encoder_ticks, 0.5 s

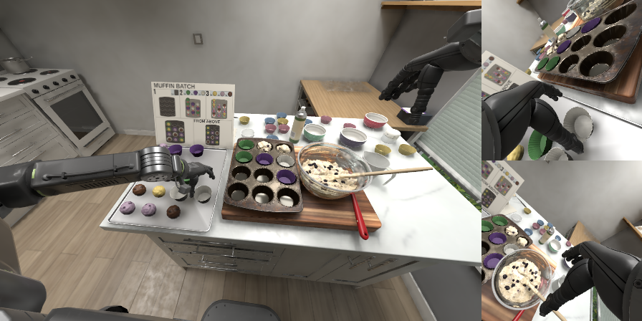R joints 156 59 -126 108 101 -76 43, 476 -276 1292, 0 0 -100, 100 0 0, 81, tips 13 -10 103, 18 89 104, 3 90 105, -11 90 102, -24 88 86. L joints 87 66 -99 129 57 -52 44, 454 176 992, 0 -1 -100, -87 49 0, 81, tips 13 9 104, 20 -88 104, 5 -87 105, -8 -34 56, -18 -33 50. Torso joints 767. Base. Camera 134 9 1441, 71 7 -70, 11 -99 0
3826,2722,619,3275,3199,1179,2535,81,13,-10,103,18,89,104,3,90,105,-11,90,102,-24,88,86,3039,2803,923,3515,2696,1454,2548,81,13,9,104,20,-88,104,5,-87,105,-8,-34,56,-18,-33,50,767,0,0,2048

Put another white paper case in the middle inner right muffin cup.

3827,2721,619,3276,3199,1178,2535,81,13,-10,103,18,89,104,3,90,105,-11,90,102,-24,88,86,3006,2815,909,3504,2662,1485,2536,81,13,9,104,21,-88,104,5,-88,105,-8,-33,56,-18,-33,50,767,0,0,2048
